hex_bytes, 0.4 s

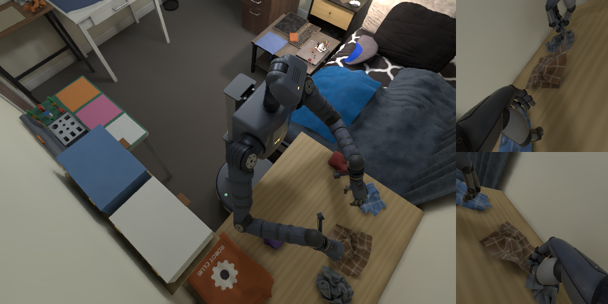R 433 1195 89, 11 99 -3, 95 -12 -28, 0, tips 14 52 119, 21 56 125, 4 54 124, -13 51 122, -27 53 109. L 581 1225 331, 2 100 -5, -34 5 94, 46, tips 15 -17 124, 21 -77 125, 4 -77 125, -13 -78 121, -27 -80 109. Base. Camera 1310, -3 90 44, 100 3 0

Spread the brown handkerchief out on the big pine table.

80E8606BB800800800FFF8008008008008008008008008008008008008008008009336EE8CA800800800858800800800800800800800800800800800800800800800800800800
